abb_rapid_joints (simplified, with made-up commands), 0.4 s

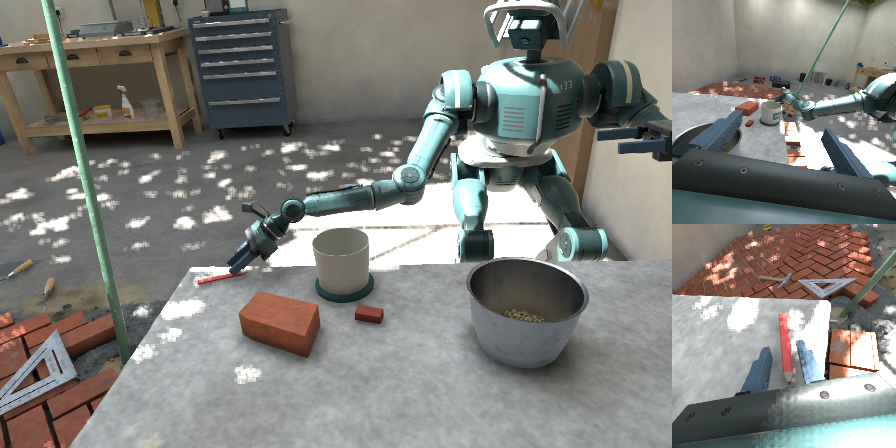R joints 60 20 86 59 -39 -34 158, 442 -800 30, 34 -75 -57, -91 -41 -1, 35. L joints 52 29 -27 96 120 -70 127, 470 42 324, -8 -99 -7, -99 9 -11, 110. Torso joints 8. Camera 1405 -407 640, -88 -11 -46, -9 99 -8
T_ROB_R: MoveAbsJ [59.5,20.0,85.7,58.9,-39.3,-34.4,157.5], v10, fine, tool0;
T_ROB_R: g_MoveTo 34.6;
T_ROB_L: MoveAbsJ [52.3,29.3,-27.0,95.9,120.2,-69.8,127.4], v10, fine, tool0;
T_ROB_L: g_MoveTo 110.0;
Set_torso [8.2];

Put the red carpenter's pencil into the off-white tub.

T_ROB_R: MoveAbsJ [60.9,21.4,89.1,55.3,-42.4,-30.9,157.6], v40, fine, tool0;
